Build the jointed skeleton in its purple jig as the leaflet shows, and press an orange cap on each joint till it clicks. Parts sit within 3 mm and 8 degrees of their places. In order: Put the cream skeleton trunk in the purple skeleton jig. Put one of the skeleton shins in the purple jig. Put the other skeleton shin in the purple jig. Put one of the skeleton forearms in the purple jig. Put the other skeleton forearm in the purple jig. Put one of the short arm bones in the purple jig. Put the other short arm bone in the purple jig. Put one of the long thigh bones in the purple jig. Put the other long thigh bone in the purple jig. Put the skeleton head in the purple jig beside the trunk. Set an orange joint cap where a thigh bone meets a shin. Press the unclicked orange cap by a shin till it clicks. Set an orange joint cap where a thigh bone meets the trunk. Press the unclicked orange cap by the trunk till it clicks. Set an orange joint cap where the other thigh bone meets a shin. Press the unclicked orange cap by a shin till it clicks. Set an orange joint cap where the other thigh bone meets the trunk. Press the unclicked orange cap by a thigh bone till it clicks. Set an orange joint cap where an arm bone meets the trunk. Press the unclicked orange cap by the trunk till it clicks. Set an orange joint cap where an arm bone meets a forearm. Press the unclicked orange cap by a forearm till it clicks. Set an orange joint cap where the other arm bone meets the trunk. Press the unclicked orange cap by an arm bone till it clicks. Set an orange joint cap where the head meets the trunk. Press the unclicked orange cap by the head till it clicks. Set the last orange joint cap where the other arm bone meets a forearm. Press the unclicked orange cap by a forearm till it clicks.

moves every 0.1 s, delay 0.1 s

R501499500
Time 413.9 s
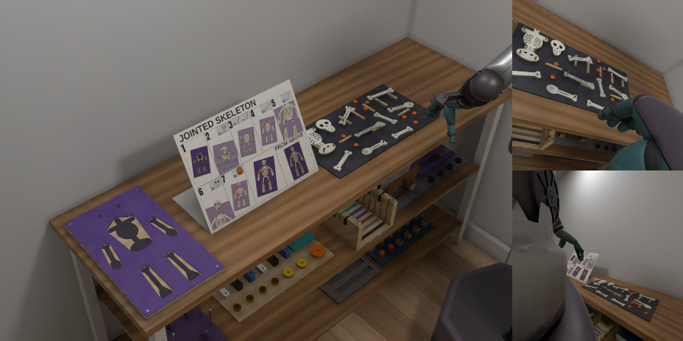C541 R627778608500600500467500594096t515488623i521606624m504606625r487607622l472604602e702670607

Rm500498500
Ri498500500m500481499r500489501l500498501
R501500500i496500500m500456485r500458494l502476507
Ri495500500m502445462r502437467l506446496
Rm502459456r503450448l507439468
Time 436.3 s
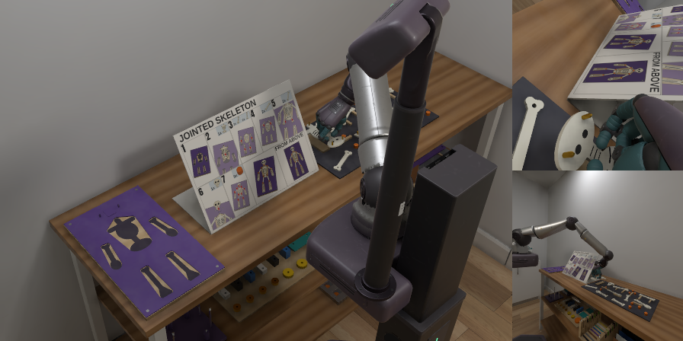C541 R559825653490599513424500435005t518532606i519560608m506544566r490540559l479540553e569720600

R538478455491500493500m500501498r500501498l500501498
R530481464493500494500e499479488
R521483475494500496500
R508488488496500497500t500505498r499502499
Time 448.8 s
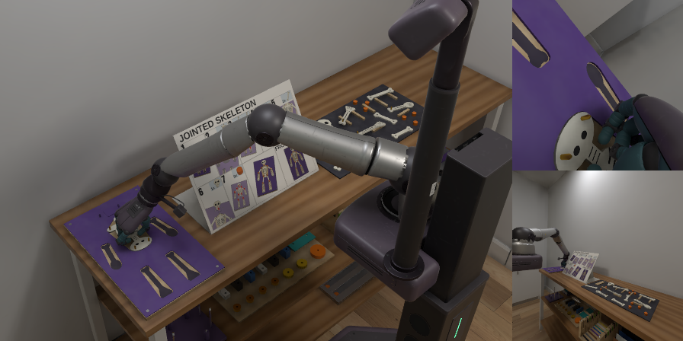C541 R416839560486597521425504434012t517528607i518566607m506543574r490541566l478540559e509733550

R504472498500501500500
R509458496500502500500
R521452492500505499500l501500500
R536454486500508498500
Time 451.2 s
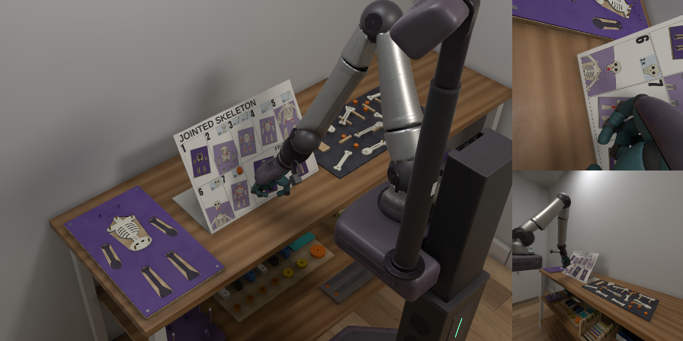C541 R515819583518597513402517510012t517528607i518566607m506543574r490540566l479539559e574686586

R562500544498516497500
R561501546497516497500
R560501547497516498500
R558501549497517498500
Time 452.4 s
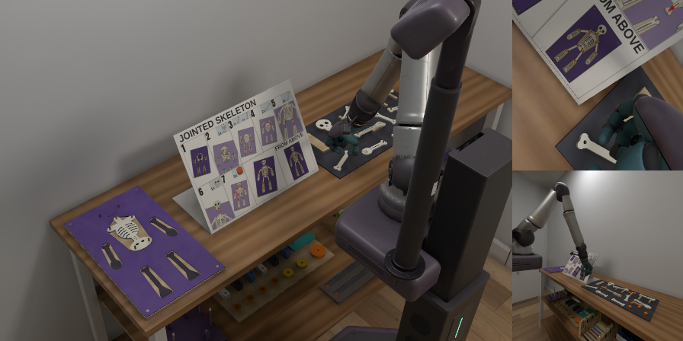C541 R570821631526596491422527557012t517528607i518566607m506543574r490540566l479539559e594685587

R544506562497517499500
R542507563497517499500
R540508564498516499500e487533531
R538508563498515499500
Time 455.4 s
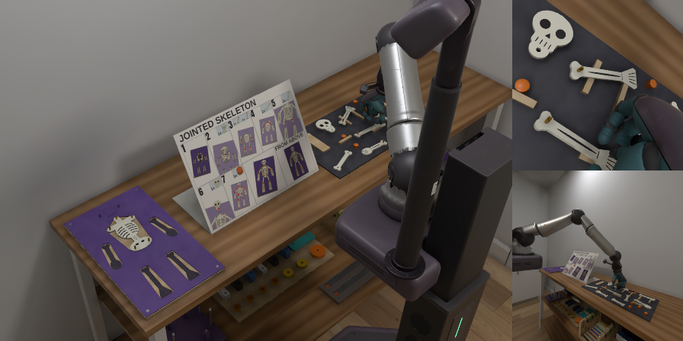C541 R598833682522594475449533580012t517528607i518566607m506543574r490540566l479539559e588715612

R498516499
R500511499
hold
R500503499
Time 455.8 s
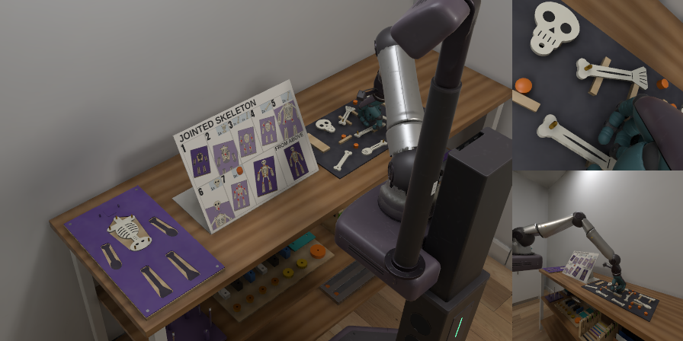C541 R597839683522594475449533580012t517528607i518566607m506543574r490540566l479539559e588719614

hold
hold
Rt500505500i500496501
hold
Ri500495500
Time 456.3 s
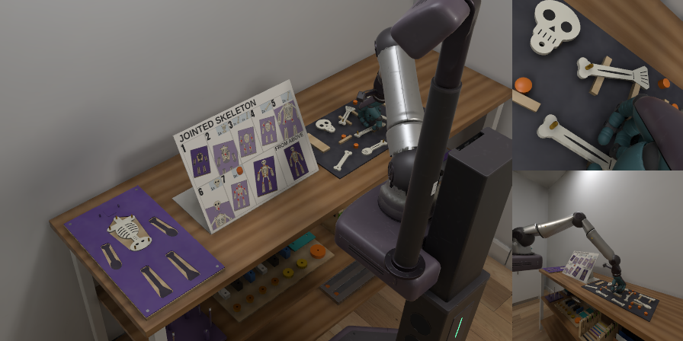C541 R597839683522594475449532580009t517530607i518564608m506543574r490540566l479539559e588719614

Ri501494499
Rt501501500i501494500
Rt501502499i501495500
hold
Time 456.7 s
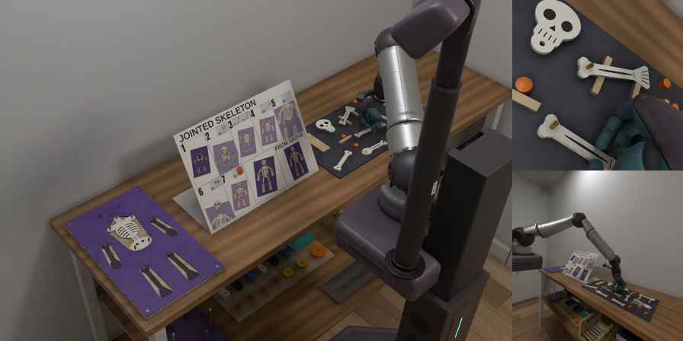C541 R597839683522594475450533580003t517533607i518558608m506543574r490540566l479539559e588720614

Rt500500498i500498498m500500499r500500499
R500498499t500502498i500497497m500500497r500500497l500500498
R500492499
R500483499t500505498i501495498m500500497r500500497l501500497
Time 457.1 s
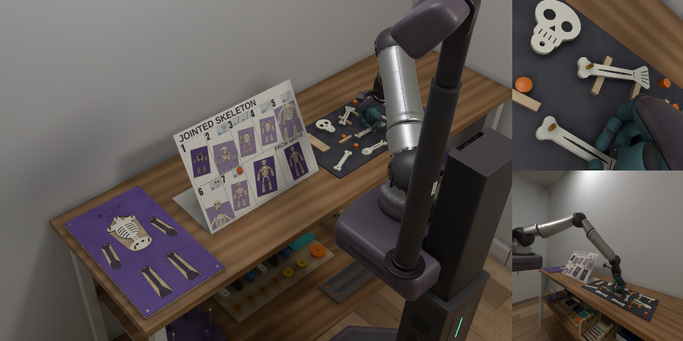C541 R597839683522594475449533580003t518533606i518558607m506544572r490540565l479539558e588720614

R499471497m500500497r500500497
R496462492500502500500t500505498i501494498m500500497r500500497l501501498
R489455481501505500500i501494497m500500497r500500497l500500498e484461477
R480455469501508501500e479454469
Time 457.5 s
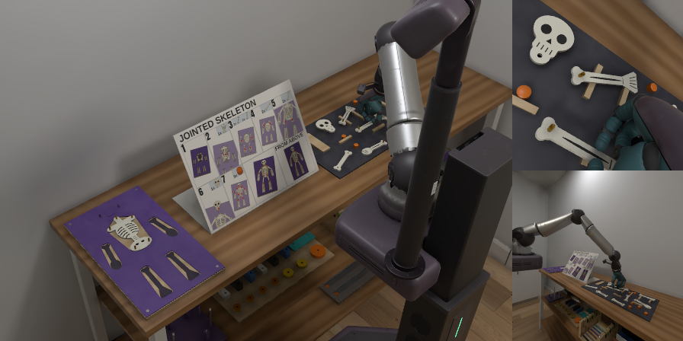C541 R597830682521594475450532580002t518533607i518557608m506544569r490540561l479540555e587714612

R471465455502510501500m500500497r500501497l500500498e476452464
R465477445502513502500e476456462
R461489439503514502500m500500497r500501498l500501498
R459495436503515502500
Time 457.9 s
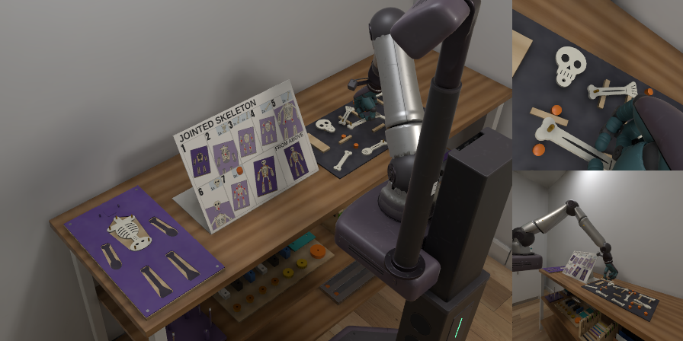C541 R587820668517595475460530587002t518533607i518557608m506544565r490540558l479540553e581699601

R459498435503514502500m500501498r500501498
R459499435503515501500l500501499
R460499435503515501500
R459499435503515501500r500502499l500501499
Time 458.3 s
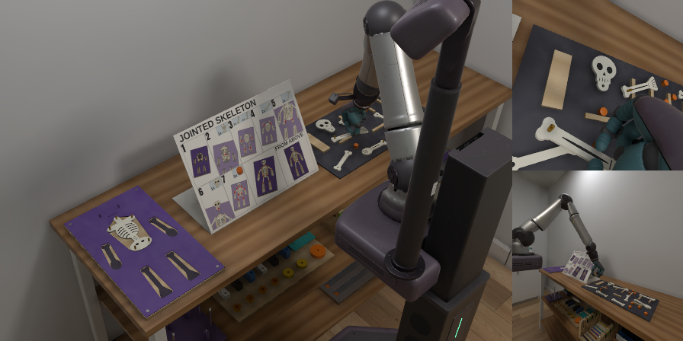C541 R574819647511597477474525593003t518533607i518557608m506545563r490541557l478541552e575689589

R459499436503514501500
R458500436503514501500
R458500438503514501500
R458500440503514501500e452495452
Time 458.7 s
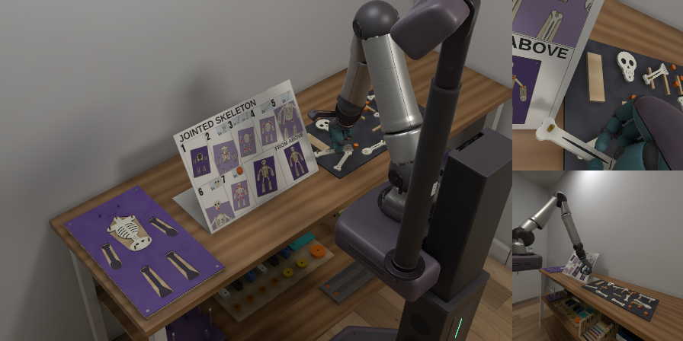C541 R559819627506598479489522597003t518533607i518557608m506545563r490543556l478542551e567683577

R457499442503514501500e452498448
R455500444503514501500e464498453
R453500444503514500500e477498462
R452501443503515500500e485498471
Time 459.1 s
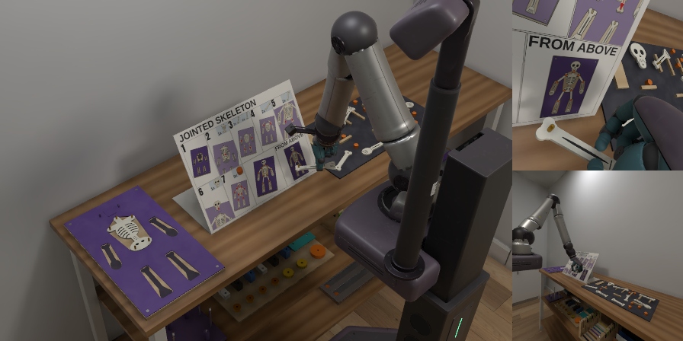C541 R545819609502598482504518598003t518533607i518557608m506545563r490543556l478542551e553681562

R451501442503515500500e487500476
R449500443503515500500e485503479
R448500445503515500500e482506481
R446500446503515500500e479509482
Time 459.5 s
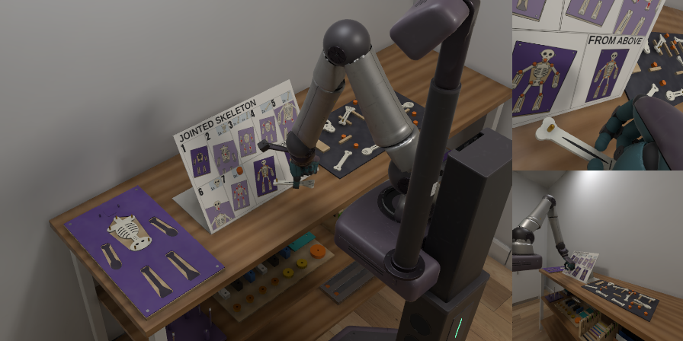C541 R528819591499599486520513597003t518533607i518557608m506545563r490543556l478542551e548681553

R445500447502515499500e476513484
R444500448502515499500
R443500450502515499500
R442500451503514499500
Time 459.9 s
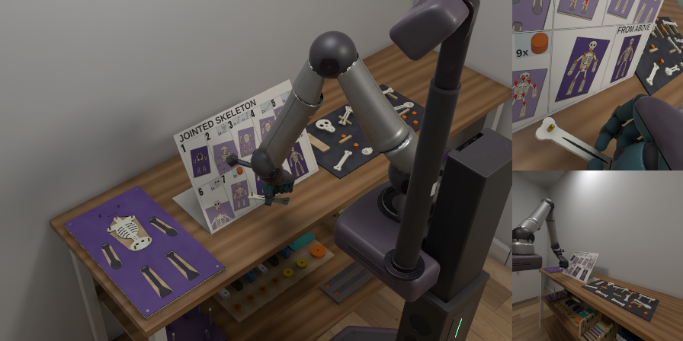C541 R510819575498599490537510593003t518533607i518557608m506545563r490543556l478542551e541685547

R440500453503514499500e467526482
R440500453503514499500
R439500454503515499500
R440500455503515499500
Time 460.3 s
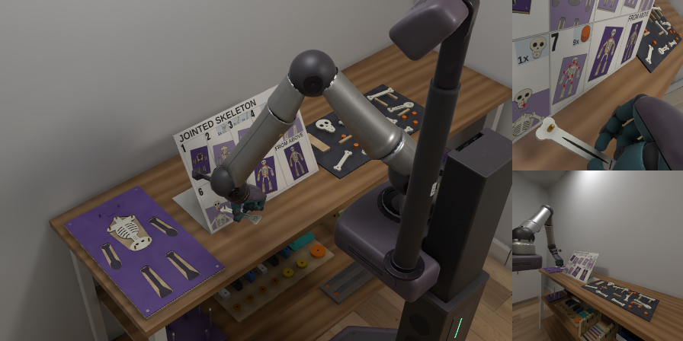C541 R490819560499600494551506586003t518533607i518557608m506545563r490543556l478542551e531692542

R439500455503515499500
R439500455503514499500e465549487
R440504456503514499500e464558491
R443510458502513499500e465565490
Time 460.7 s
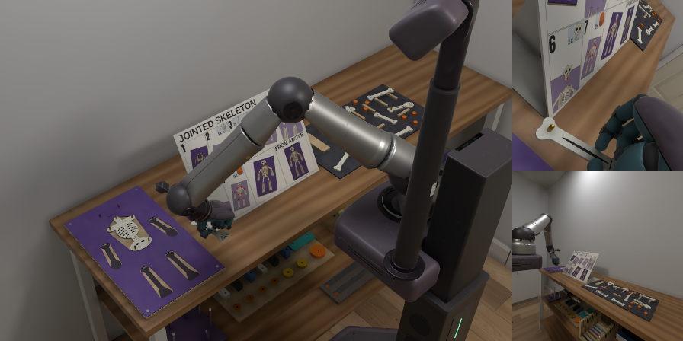C541 R470819545500600498565502576003t518533607i518557608m506545563r490543556l478542551e519706537

R453519466502510500500e470565487
R465528474501507500500e476562486
R479530484e483551494
R489527492500502501500e489538500
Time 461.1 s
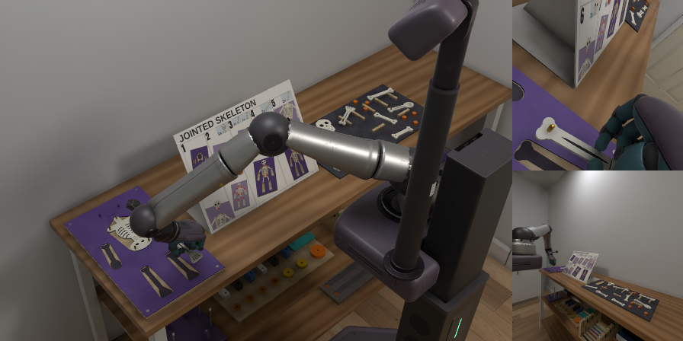C541 R455826534501600500573499569003t518533607i518557608m506545563r490543556l478542551e509726533

R496519497500501501500
hold
hold
hold
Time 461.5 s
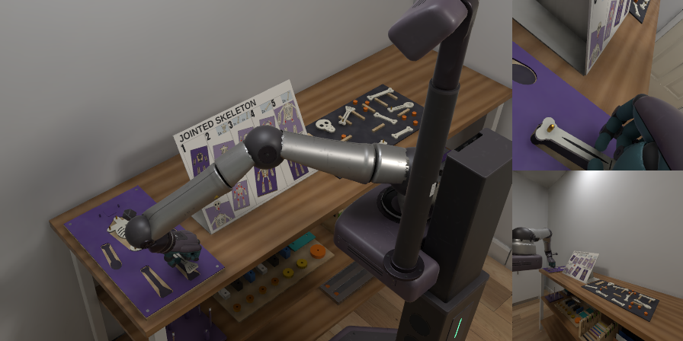C541 R453832533501600500574499568003t518533607i518557608m506545563r490543556l478542551e506735533

hold
hold
hold
R502499501
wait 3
R502501500501500501500
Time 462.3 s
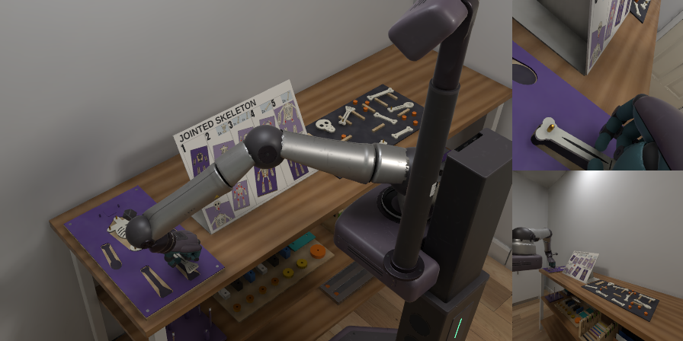C541 R453832533501600500574499568003t518533607i518557608m506545563r490543556l478542551e506735533

R503503500502500502500
R503506499503500503500
R503508499504501505500
R503509499504501505500
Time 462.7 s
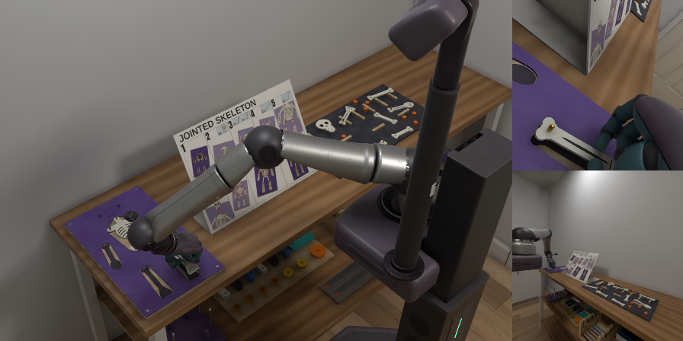C541 R453834533499600502574500568003t518533607i518557608m506545563r490543556l478542551e507735533

R503509500504501504500
R502508500503500503500
R502507500
hold
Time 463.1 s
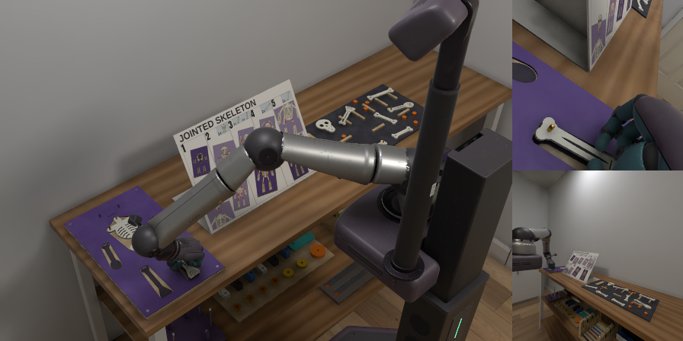C541 R454837533494600506574500567003t518533607i518557608m506545563r490543556l478542551e506735532

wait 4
R501499500
hold
R501499500500501500500
R501500499
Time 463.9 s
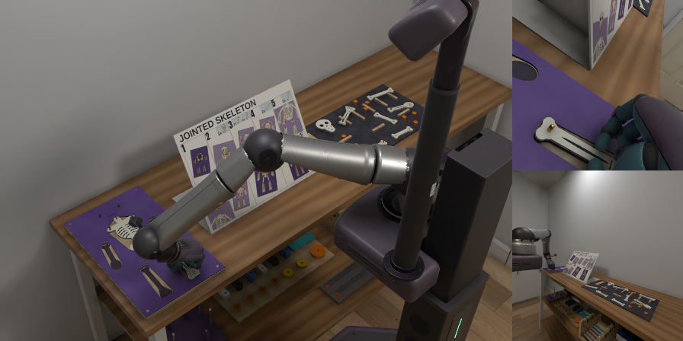C541 R454838533494600507574500567003t518533607i518557608m506545563r490543556l478542551e506736531

R501501499
R501502499
R501502500t499504498i501493496
hold
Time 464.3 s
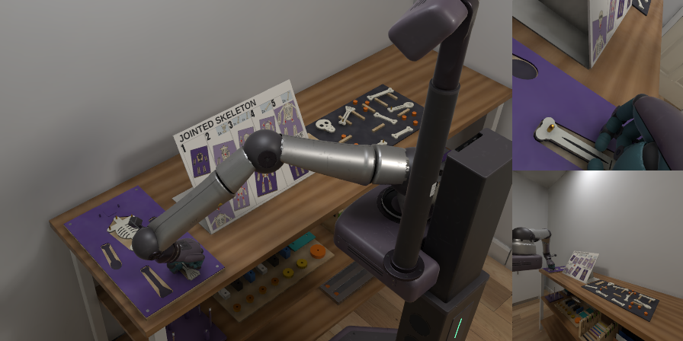C541 R454838533494600507575500567003t518533607i518557608m506545563r490543556l478542551e506737531

hold
hold
Ri501495497
Rt500501499i500498499
Rt500499500i500501500
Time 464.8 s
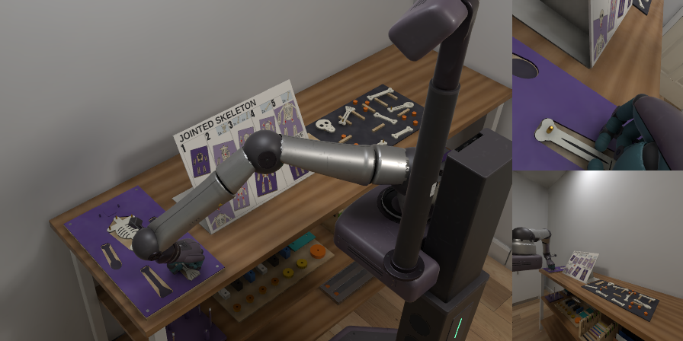C541 R453839533494600507575500567003t517533607i518557608m506545563r490543556l478542551e506737531

Rt500496500i500503500
Rt500494500i499506500
Rt500497500i499506500m500499505r500498504l501499504
Rm500500506r500499504l500499503
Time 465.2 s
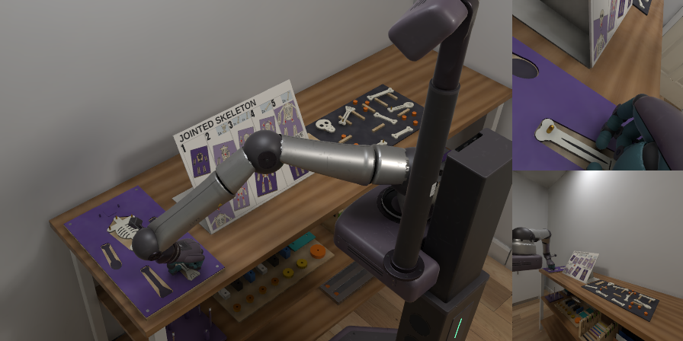C541 R453839533494600507575500567010t517528607i518561608m506545563r490543556l478542551e506737531

Ri500502500m500500506r500498507l501498506
Rm500500506l500499503
Rm500499505r499500503l500500503
Rr500500502l500500502
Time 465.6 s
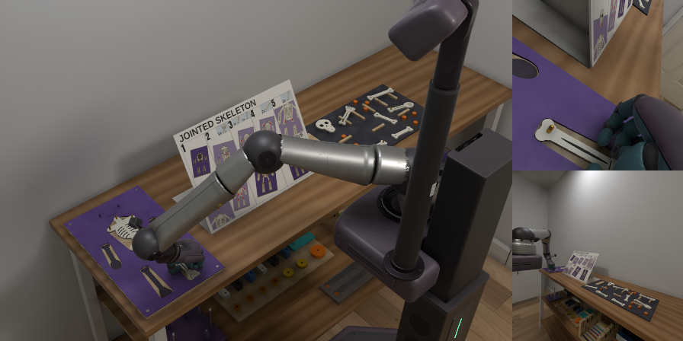C541 R453839533494600507575500567011t517529607i518564608m506544572r490541563l478539557e506737531

Rr500500502
hold
Rr500500502l501500501
hold
R501495500i500501500
R501488500
R503477501500501500500
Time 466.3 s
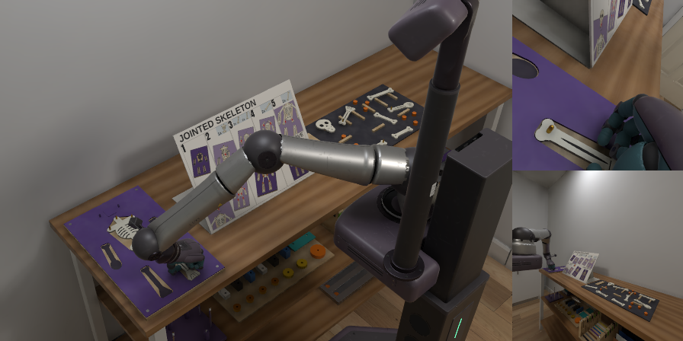C541 R453839533494600507575500567010t517529607i518565608m506543574r490541566l479539559e506737531

R506464503499502499500
R513456510499505499500
R524454520499508499500e515455518
R536462530499511499500
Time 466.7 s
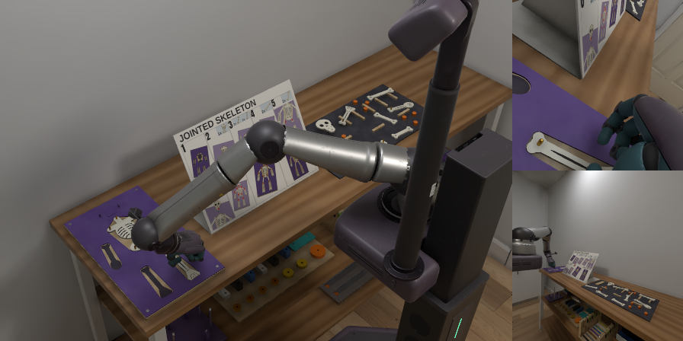C541 R455829534495600506576500565011t517529607i518565608m506543574r490541566l479539559e508730533

R546474538498512499500
R552486543498513498500
R555493545498513498500
R556497546498513498500e523470531
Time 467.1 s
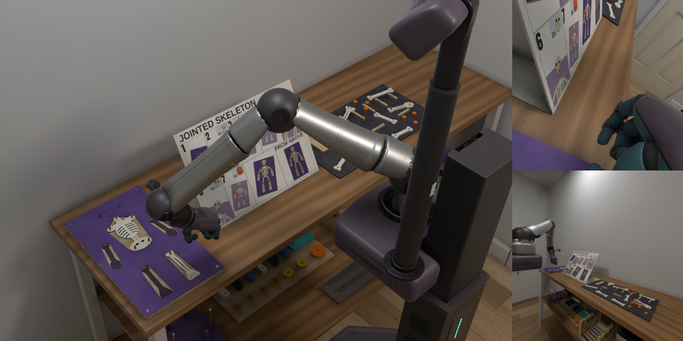C541 R467820545496600505583500555011t517529607i518565608m506543574r490541566l479539559e514714543

R557498546498513499500
R557498546499513499500
R557498546499513499500
R557499547498513499500
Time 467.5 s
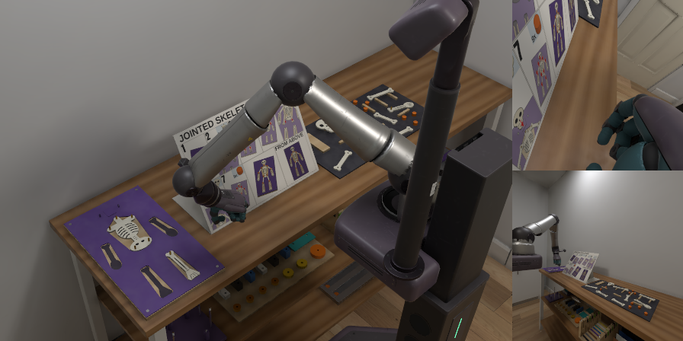C541 R485819560498600504590500543011t517529607i518565608m506543574r490541566l479539559e522705553

R557499547498513499500e526482527
R556499546498513499500
R555499544498512499500
R550499540498511499500
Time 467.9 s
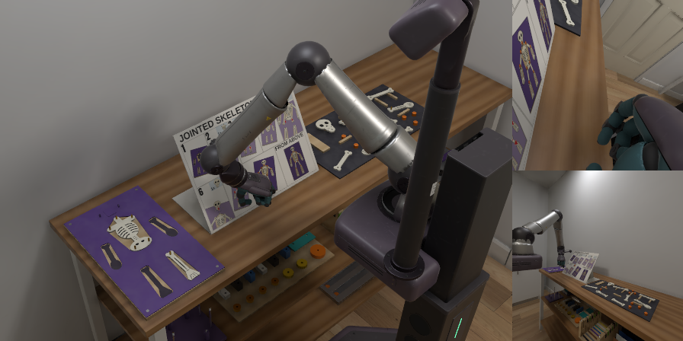C541 R503819575499600502596500529011t517529607i518565608m506543574r490541566l479539559e531698562

R544499535499509499500
R535499529499506499500
R527499521500504500500
R518499514500502500500
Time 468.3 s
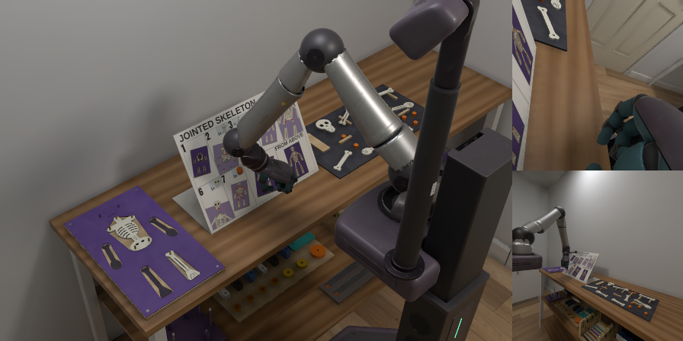C541 R517819587500600500598500519011t517529607i518565608m506543574r490541566l479539559e538695569

hold
hold
hold
hold
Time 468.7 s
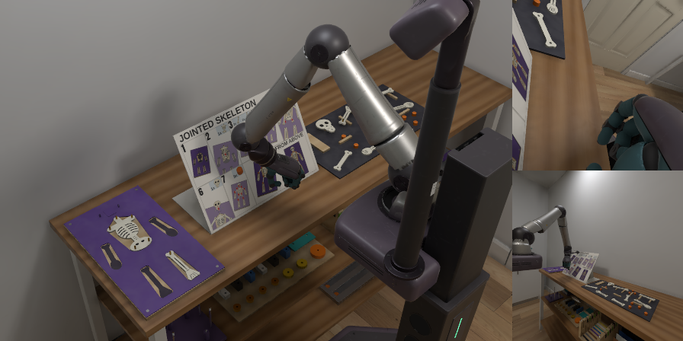C541 R521819591500600500599500517011t517529607i518565608m506543574r490541566l479539559e540694571

B500499500
B500491500
B500475501
B500460502
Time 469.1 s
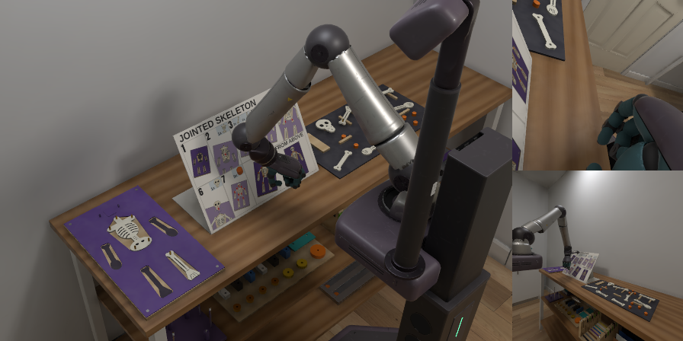C541 R523819592501600500599499517011t517529607i518565608m506543574r490541566l479539559e541694572

B499453502
B499456502
B500468501
B500486501
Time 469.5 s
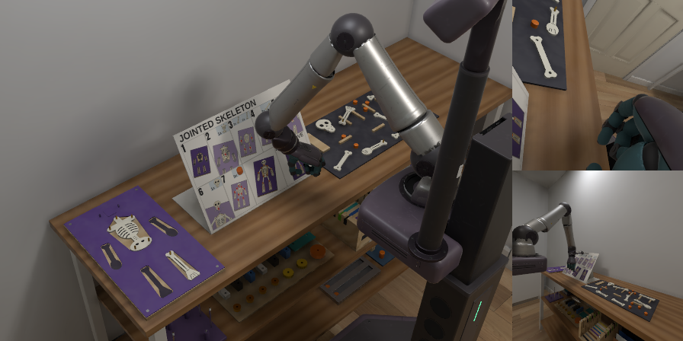C541 R538819604500600500598500518011t517529607i518565608m506543574r490541566l479539559e555694583

hold
hold
hold
hold
